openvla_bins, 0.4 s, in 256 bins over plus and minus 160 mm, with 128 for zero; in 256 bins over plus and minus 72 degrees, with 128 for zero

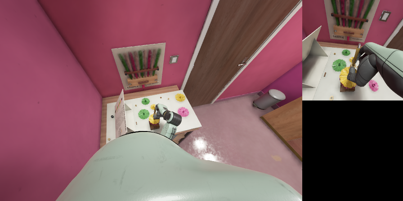R 29 111 819, -42 48 77, 10 -81 57, 5, tips 23 39 128, 24 73 130, 8 54 76, -14 52 67. Base. Head -14 55. Camera 998, 0 -57 -82

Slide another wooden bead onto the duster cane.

128 158 171 128 128 128 5 127 125 130 127 132 130 128 128 128 128 128 128 128 128 128 128 128
